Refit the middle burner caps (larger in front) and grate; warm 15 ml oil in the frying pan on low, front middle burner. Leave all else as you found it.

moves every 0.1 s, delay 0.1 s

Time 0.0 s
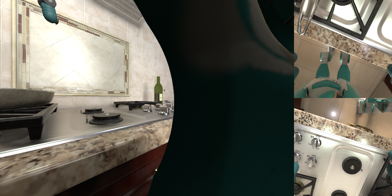C500 R510437324500600500451500413126t500425646i512574647m488574647e574416312 L451464275500600500550500587126t500575645i512426647m488426647e420421208 E440500

hold
R501497500 L501497500
R502490499500500501500e503489496 L501489499500500501500e499498503
R503481498501500501500e506478493 L502480499e499492504
R503474498501500501500e506471492 L502473499501500501500e502485502
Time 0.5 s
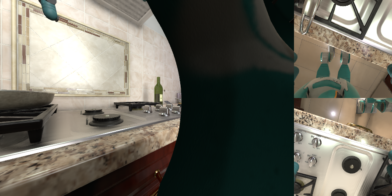C500 R511437323499600500451500413126t500425646i512574647m488574647e575417311 L452463274499600500550500587126t500575645i512426647m488426647e420424208 E440500

R502472498e503469491 L502471499501500501500e505483500
R501473499500500501500e504470491 L501473499e507481499
R501477499501500501500e505471492 L500477499e508480497
R501480500e505472493 L501480500e510481496
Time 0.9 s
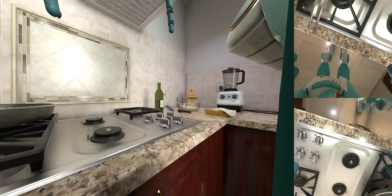C500 R513437322498600501451500413126t500425646i512574647m488574647e579414305 L454463273498600501550500587126t500575645i512426647m488426647e425427207 E440500

R500481500e504472493 L501482500e511482496
R499483501e501472494 L499484501e512485496
R496488502499500499500e499474495 L497489502e513489496
R493497504499500498500e495480498 L495499502499500498500e508498498
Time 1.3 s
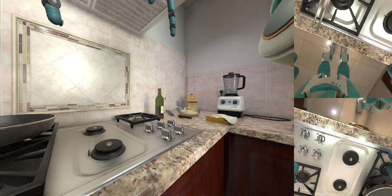C500 R514441321498600501451500413126t500425646i512574647m488574647e580416303 L455467273498600501550500587126t500575645i512426647m488426647e430433206 E440500

R494503504499500498500 L495505502e502504501
L497505502499500499500
hold
L502496499
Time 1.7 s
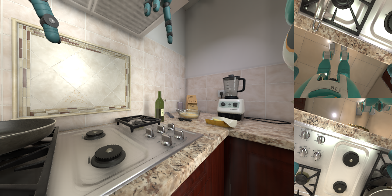C500 R512446322501600499451500413126t500425646i512574647m488574647e578415302 L453473274501600500550500587126t500575645i512426647m488426647e432437205 E440500

E572500
hold
hold
hold
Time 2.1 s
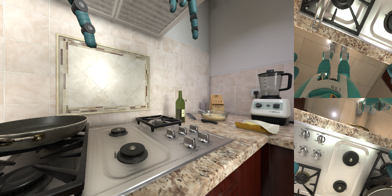C500 R534446317501600500432500427126t500425646i512574647m488574647e594415282 L465473283501600500568500573126t500575645i512426647m488426647e429437222 E453500

hold
hold
hold
E508501
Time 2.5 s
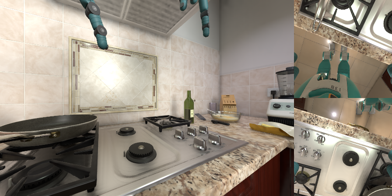C500 R536446316501600500431500428126t500425646i512574647m488574647e595415280 L467472284500600500570500572126t500575645i512426647m488426647e429437223 E454500

E530504
E561509
E594514
E621518
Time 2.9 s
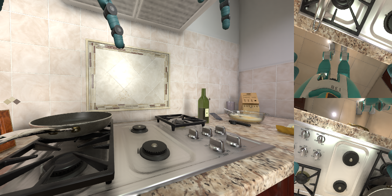C502 R549445310500600500420500440126t500425646i512574647m488574647e602414265 L476472288500600500580500560126t500575645i512426647m488426647e429436234 E463501

E639521
E646522
E642521
E626518
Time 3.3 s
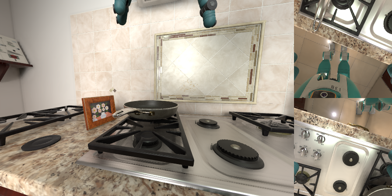C507 R590443261500600499400500503126t500425646i512574647m488574647e604412193 L520469290500600500600500497126t500575645i512426647m488426647e449434277 E502507

E600514
E565510
hold
hold
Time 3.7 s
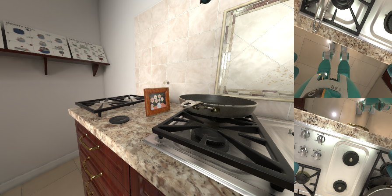C510 R597442229500600499407500536126t500425646i512574647m488574647e587411160 L540468280500600500593500464126t500575645i512426647m488426647e469433291 E521510

hold
hold
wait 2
R501501500500498500500 L499501502t500499500i500501500m500501500
R505510498500490500500e521514497 L492505509500504500500t500491500i500509500m500509500e489497504
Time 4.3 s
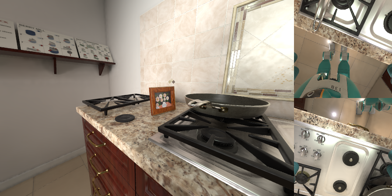C510 R597441226500600499408500538126t500425646i512574647m488574647e585411158 L541468279500600500592500461126t500575645i512426647m488426647e471433292 E523510

R511521496500481500500e535526494 L484510519500508500500t500488500i500512500m500512500e477493507
R518532494500471500500e538532491 L477516529500512500500t500489500i500511500m500511500e469498512
R522539493500463500500e537537490 L471520537500515500500t500499500i500501500m500501500e466509518
R523542492500460500500e530536488 L468521540500517500500t500491502i500506502m500506502
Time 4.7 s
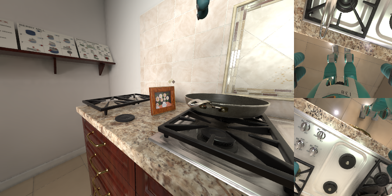C510 R603452224500600500400500504126t500425646i512574647m488574647e601424154 L533473289500600500586500448107t500563646i512438647m488438647e458433297 E523510

R523544492500460500500e518527486 L467523540500517500500t500500499i500502500m500502500
R522542492500459500500e505516483 L467521540500517500500t500499499
R522542492500459500500e501511485 L467521540500516500500t500499500i500501500m500501500
R524539496499459500500 L467523540500516501500t500486502i500509501m500509501
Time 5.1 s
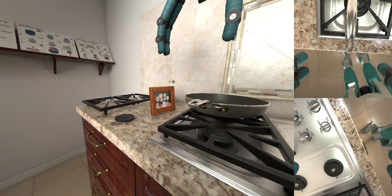C510 R613471221499600500416500445126t500425646i512574647m488574647e606433148 L519483306500600500570499428104t500562646i512441647m488441647e444442304 E523510

R525532503500459499500 L468521540501517500500t500497501i500501500m500501500
R524525511500459499500 L469523540500517500500t500493500i500506500m500506500
R522517517500460499500 L468522540500517500500t500508498i500495499m500495499
R522511523500460500500 L468521540501517500500i500495499m500495499
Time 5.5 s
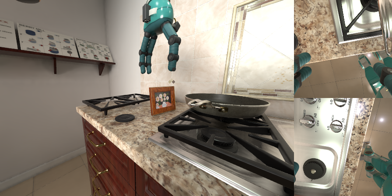C510 R623484223499600500464500407126t500425646i512574647m488574647e613440152 L505493324500600499549499413091t500554647i512446648m488446648e431450307 E523510

R523508527499459500500 L468521540501516500500
R524507529499459499500 L469522539500516500500
R523506530500460499500e520529537 L468522540500517500500
R522505530500460500500e514522537 L467521540501517500500e493507501
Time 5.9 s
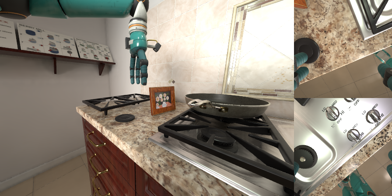C510 R632487233499600499517500402126t500425646i512574647m488574647e622452164 L492501339501600500529499404103t500561646i512440647m488440647e425455308 E523510

R522505529500459500500e509515536 L468521539501517500500e492510501
R523507529500459499500e505507533 L469524538501517500500
R523507529500460499500e502501531 L472526536501516500500
R519503524501467499500e500498524 L481524524501510500500
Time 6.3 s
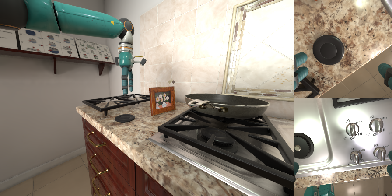C510 R642490246499600499571500430126t500425646i512574647m488574647e627459180 L478512357501600499504499400104t500561645i512440647m488440647e422461308 E523510

R513504517500476500500e499498518 L491530511500504501500
R507501508500487499500 L498525503
R503500502501495499500 L500519500
L500510499
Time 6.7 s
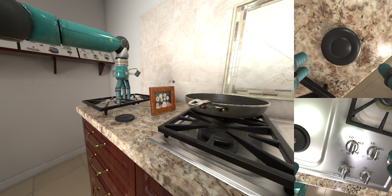C510 R648491254500600499592500461126t500425646i512574647m488574647e626458188 L473524364500600500495500400104t500561645i512440647m488440647e422467309 E523510

L500504500
hold
L500500500
L500501500
L501507501
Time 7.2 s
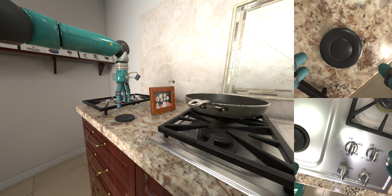C510 R649491254500600500592500462126t500425646i512574647m488574647e626458188 L473526364500600500495500400104t500561645i512440647m488440647e421467309 E523510

L502516502
L502524503
L502528503
L501526502
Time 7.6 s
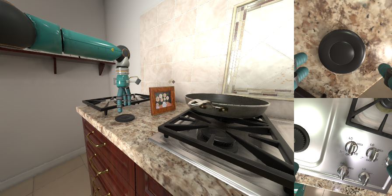C510 R649491254500600500592500462126t500425646i512574647m488574647e626458188 L473532364500600500495500400104t500561645i512440647m488440647e423470309 E523510

L500521501
L500515500
L500512500
L500507500
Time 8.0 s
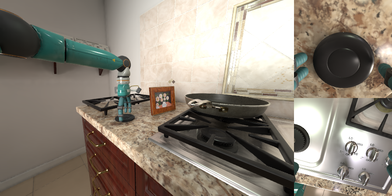C510 R649491254500600500592500462126t500425646i512574647m488574647e626458188 L474542365500600500495500400104t500561645i512440647m488440647e424475310 E523510

hold
L500501500
hold
Lt500494500i500504500m500504500
Lt500493500
Li500505500m500505500
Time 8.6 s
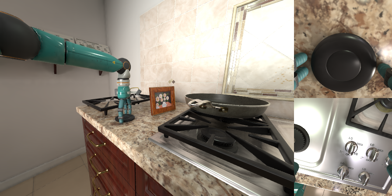C510 R649492254500600500592500462126t500425646i512574647m488574647e626458188 L474543365500600500495500400099t500558645i512442647m488442647e424476310 E523510

Lt500497500i500505500m500505500
Lt500503500i500505500m500505500
Li500506500m500506500
Li500506500m500506500
Li500506500m500506500
Li500506500m500506500
Li500506500m500506500
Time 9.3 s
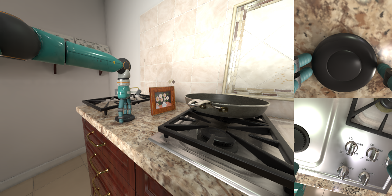C510 R649491254500600500592500462126t500425646i512574647m488574647e626458188 L474543365500600500495500400095t500560645i512447646m488447646e424476310 E523510

Lt500493501i500504501m500504501
Lt500482501i500511501m500511501
Lt500473500i500518500m500518500
Lt500471499i500522499m500522499
Lt500471499i500523499m500523499
Lt500471498
hold
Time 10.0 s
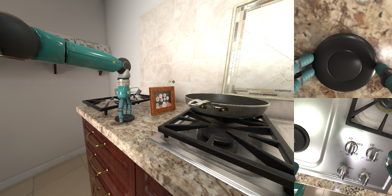C510 R649491254500600500592500462126t500425646i512574647m488574647e626458188 L474543365500600500495500400089t500556645i512450646m488450646e424476310 E523510

hold
hold
R500500501 Lt500477498i500519498m500519498
hold
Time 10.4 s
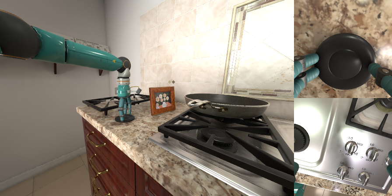C510 R649492254500600500592500462126t500425646i512574647m488574647e626458188 L474542365500600500495500400073t500547646i512457647m488457646e424475310 E523510

Lt500478497i500518498m500518498
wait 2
L499504499
L499500499
L499495499
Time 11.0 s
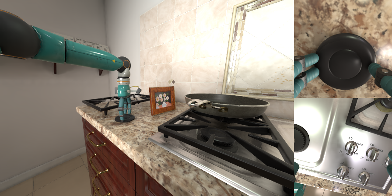C510 R649492254500600500592500462126t500425646i512574647m488574647e626458188 L474542365500600500495500400073t500547645i512457647m488457647e423475310 E523510

L499488499
L501474500
L501465499
L499462494500502500500
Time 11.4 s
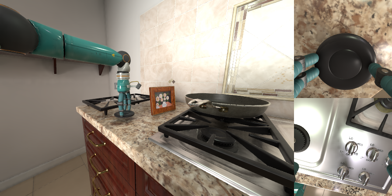C510 R649491254500600500592500462126t500425646i512574647m488574647e626458188 L474532365500600500495500400073t500547645i512457647m488457647e423470309 E523510

L498464486500504500500
L497465473500507500500
L495466461499510500500
L494466455499511500500
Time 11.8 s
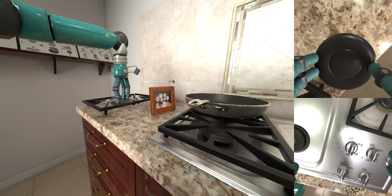C510 R649491254500600500592500462126t500425646i512574647m488574647e626458188 L473518356500600501486501401073t500547645i512457647m488457647e417464307 E523510

L494467454499511500500
L494467455499512500500
L494468456499512500500e481482487
L496473463499509500500e486484489
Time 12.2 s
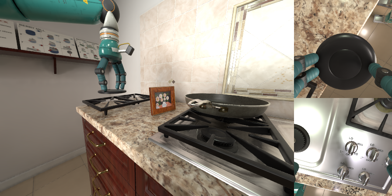C510 R649491254500600500592500462126t500425646i512574647m488574647e626458188 L470503336501600501469501405073t500547645i512457647m488457647e405457302 E523510

L497480472499507500500
L499490485
hold
hold
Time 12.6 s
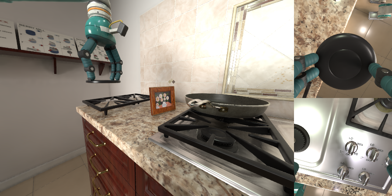C510 R649491254500600500592500462126t500425646i512574647m488574647e626458188 L469496326501600500462500408073t500547645i512457647m488457647e400452298 E523510

hold
hold
B500498496
B501493490
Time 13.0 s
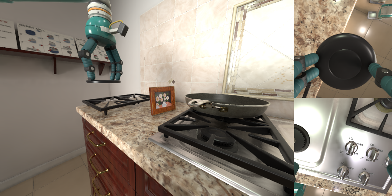C510 R649491254500600500592500462126t500425646i512574647m488574647e626458188 L469496327501600500462500408073t500547645i512457647m488457647e400452298 E523510

B501488482
B501484475
L502499499 B501480469
B502476463
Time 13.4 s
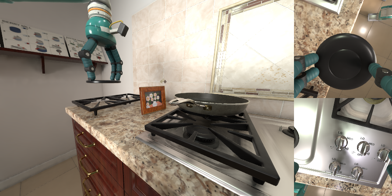C510 R649491254500600500592500462126t500425646i512574647m488574647e626458190 L469496327501600500462500408073t500547645i512457647m488457647e398452297 E523510

B502473458
B502470453
B502467449
B502465446
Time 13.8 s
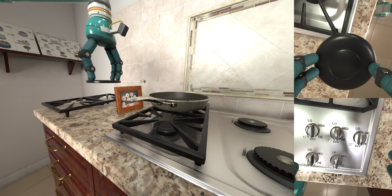C511 R649491254500600500592500462126t500425646i512574647m488574647e625458191 L469496327501600500462500408073t500547645i512457647m488457647e397452297 E523510

B502464444
B502463443
B502463442
B502464443
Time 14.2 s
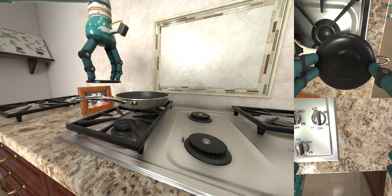C511 R649491254500600500592500462126t500425646i512574647m488574647e625458191 L469496327501600500462500408073t500547645i512457647m488457647e396452297 E523510

B501465444
B501466447
B502468450
B502470454
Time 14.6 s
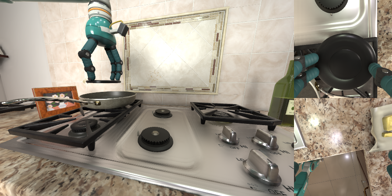C510 R649491254500600500592500462126t500425646i512574647m488574647e625458191 L469496327500600500462500408073t500547645i512457647m488457647e397452297 E523510

B502474459
B502478465
B502482471
B501486478
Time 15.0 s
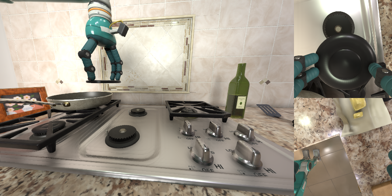C510 R649491254500600500592500462126t500425646i512574647m488574647e626458188 L469496327500600500462500408073t500547645i512457647m488457647e400452298 E523510

B501490485
B500495492
hold
hold
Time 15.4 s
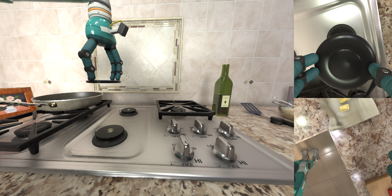C510 R649491254500600500592500462126t500425646i512574647m488574647e626458188 L469496327500600500462500408073t500547645i512457647m488457647e400452298 E523510

hold
hold
hold
hold
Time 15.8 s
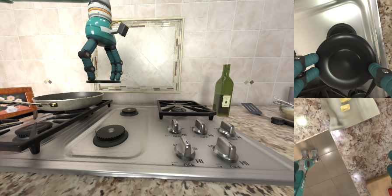C510 R649491254500600500592500462126t500425646i512574647m488574647e626458188 L469496327501600500462500408073t500547645i512457647m488457647e400452298 E523510

hold
E498500
E483500
E455500
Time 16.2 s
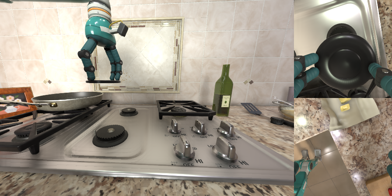C510 R648491255500600500593500462126t500425646i512574647m488574647e627458189 L468496326501600500462500407073t500547645i512457647m488457647e400452298 E523510

E421500
E391500
E371500
E364500
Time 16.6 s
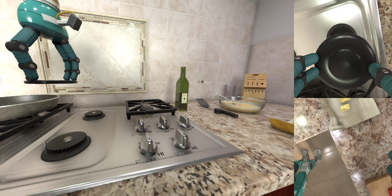C510 R630491304500600500600500496126t500425646i512574647m488574647e632458234 L436496309501600500496500400073t500547645i512457647m488457647e382452259 E503510

E372500
E394500
E428500
hold
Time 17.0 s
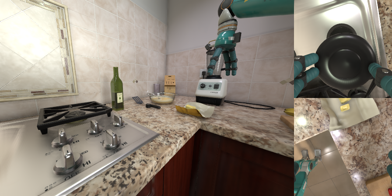C510 R572491359500600500588500547126t500425646i512574647m488574647e610458300 L403496265500600500547500412073t500547645i512457647m488457647e381452194 E472510

hold
hold
hold
hold
hold
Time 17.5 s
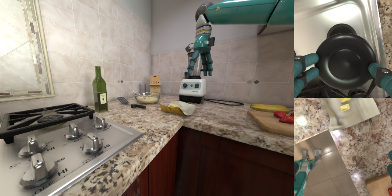C510 R560491364500600500583500555126t500425646i512574647m488574647e603458309 L400496256500600500555500416073t500547645i512457647m488457647e385452183 E467510

hold
R498496509505498500500 L500512500
R496492520512497501500 L500527500
R494488530518495501500 L498540500
R493484537522493501500 L498548500
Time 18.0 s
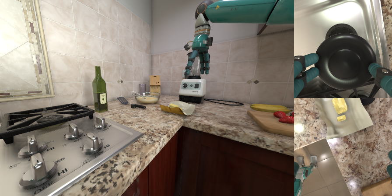C510 R559489371499599512582494557126t500425646i512574647m488574647e602458309 L400504256500600500555500416073t500547645i512457647m488457647e384454183 E467510

R493483541523493502500 L499553500
R493484541524493502500 L499552500
R493484541524493502500 L499542500e498514502
R494485540523493502500 L500529500500500501500
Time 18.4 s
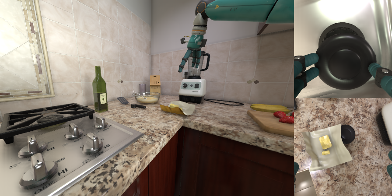C510 R555482389494589545576475561126t500425646i512574647m488574647e602457309 L399527256501600500555500416073t500547645i512457647m488457647e382463183 E467510

R495487534520494501500 L500515500
R496490525515496501500
R498495513509498501500
hold
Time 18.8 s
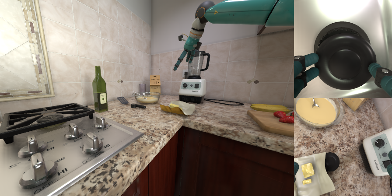C510 R553476403488575565572461558126t500425646i512574647m488574647e602459309 L399533256500600500555500416073t500547645i512457647m488457647e382466183 E467510

R500500500
hold
L500500501
L501503504
L503506506
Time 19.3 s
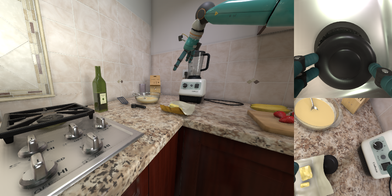C510 R553476403488574566572460557126t500425646i512574647m488574647e603459309 L399533257500600500555500416073t500547645i512457647m488457647e382466184 E467510

L502506505
L501506502
L501506500
L500506500
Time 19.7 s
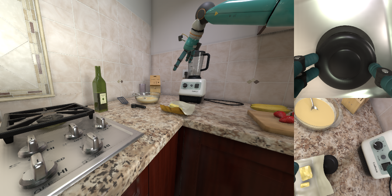C510 R553476403488574566572460557126t500425646i512574647m488574647e603459309 L400536258500600500555500417073t500547645i512457647m488457647e382468185 E467510

L500503500
hold
hold
hold
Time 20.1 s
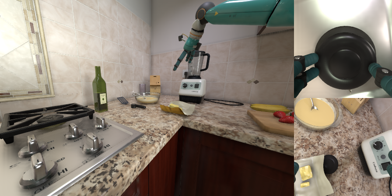C510 R553476403488574566572460557126t500425646i512574647m488574647e603459309 L400537258500600501555501417073t500547645i512457647m488457647e382468185 E467510

R510503495497507502500t500504500i500496500m500496500 L500503500t500478498i500519498m500519498
R522506490494515505500t500512500i500488500m500488500 L500501500t500485499i500513499m500512499
R533509485492523508500 L500495499t500497500i500500501m500500501
R540511481489528509500t500510499i500489499m500489499 L500487499t500506500i500491500m500491500
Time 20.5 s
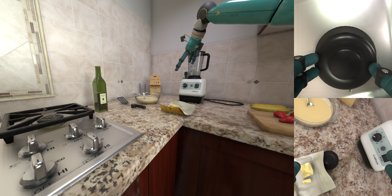C510 R559478400494577563582467548115t500433646i512566647m488565647e606458307 L400537258500600501555501417073t500547645i512457647m488457647e382468185 E467510

R544511479488530510500t500507500i500496500m500496500 L500476500t500508500i500490500m500490500
R544512479488530510500t500506500i500496500m500496500 L500470500
R544513479488530509500t500497501 L498468499t500504500
R544513480488531509500t500505502i500490501m500490501 L495466498t500501500
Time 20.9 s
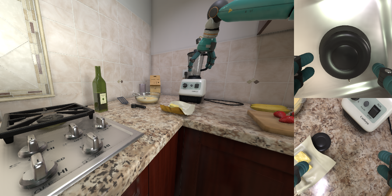C510 R579483391507588548599487510099t500442646i512558647m488558647e612456302 L399526258500600500555501416089t500554646i512448647m488448647e382463184 E467510

R544513480487531510500t500501500i500498500m500498500 L490460496
R545513480487530510500t500507500i500496500m500496500 L485453494e503480492
R545513479488530510500t500514499i500490500m500490500 L482450493e504479492
R545512479488530510500t500499499i500502500m500502500 L481452492
